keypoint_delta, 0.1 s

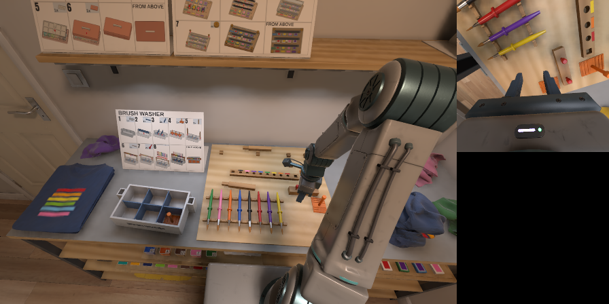R 284 678 425, -1 100 0, 38 1 93, 43. Base. Camera 801, 0 72 70, 100 0 0

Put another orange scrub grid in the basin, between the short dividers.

R557499506502501501501500502 B500500500
